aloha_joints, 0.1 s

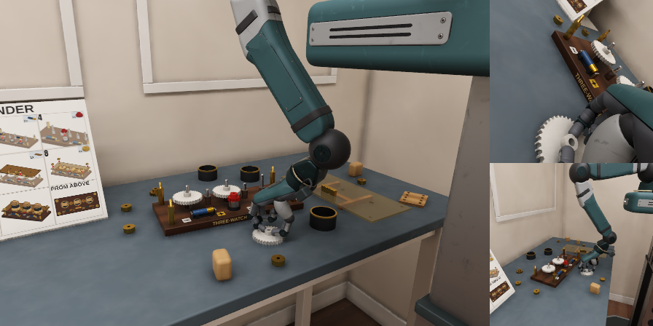R joints -24 89 128 -75 0, 299 121 5, 0 0 -100, 92 40 0, 5, tips 18 32 106, 18 60 108, 7 44 67. Torso joints 907. Base. Camera -250 527 385, 81 -50 -31, -53 -85 1
[-0.413, 1.560, 2.236, -1.301, 0.002, 0.05, 0.018, 0.032, 0.106, 0.018, 0.060, 0.108, 0.007, 0.044, 0.067, 0.907, 0.000, 0.000, 0.000]

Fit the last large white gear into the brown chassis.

[-0.413, 1.507, 2.293, -1.305, 0.003, 0.02, 0.018, 0.033, 0.105, 0.018, 0.057, 0.107, 0.007, 0.044, 0.065, 0.907, 0.000, 0.000, 0.000]
